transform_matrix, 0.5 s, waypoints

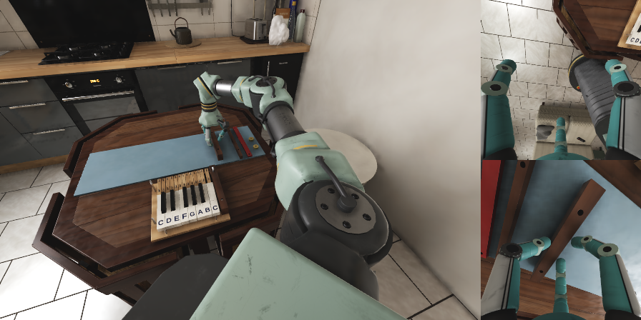R 543 -558 797, 0 0 -100, 62 78 0, 39, tips 0 -27 146, 24 14 147, -24 14 146. L 524 136 1081, 0 0 -100, 0 -100 0, 142, tips 0 82 147, 71 -41 147, -71 -41 147. Base. Head -56 43. Camera 73 -71 1300, 41 -61 -68, -83 -56 0
right matrix: -0.783 0.622 -0.004 0.543 0.622 0.783 0.002 -0.558 0.005 -0.001 -1.000 0.797; gripper: 0.039; thumb: 0.000 -0.027 0.146; index: 0.024 0.014 0.147; middle: -0.024 0.014 0.146
left matrix: 1.000 0.000 -0.002 0.524 0.000 -1.000 0.000 0.136 -0.002 0.000 -1.000 1.081; gripper: 0.142; thumb: 0.000 0.082 0.147; index: 0.071 -0.041 0.147; middle: -0.071 -0.041 0.147
base: 0.000 0.000 0.000
head: -0.978 0.749

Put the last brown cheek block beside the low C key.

right matrix: -0.789 0.615 -0.002 0.543 0.615 0.789 0.002 -0.557 0.003 0.000 -1.000 0.792; gripper: 0.030; thumb: 0.000 -0.022 0.146; index: 0.020 0.012 0.147; middle: -0.020 0.012 0.146
left matrix: 1.000 0.000 -0.001 0.524 0.000 -1.000 -0.001 0.136 -0.001 0.001 -1.000 1.081
